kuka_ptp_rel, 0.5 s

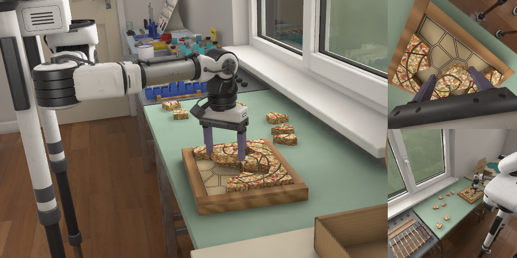R joints 99 95 -91 117 94 -87 -27, 576 -283 78, 1 0 -100, -71 71 0, 79. Torso joints 565. Base. Camera 321 -1262 542, 17 92 -37, 98 -21 -7

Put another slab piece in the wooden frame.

PTP_REL {A1 -0.07, A2 -0.41, A3 -0.59, A4 -0.25, A5 -0.47, A6 0.11, A7 0.16}
GRIP(76.6)
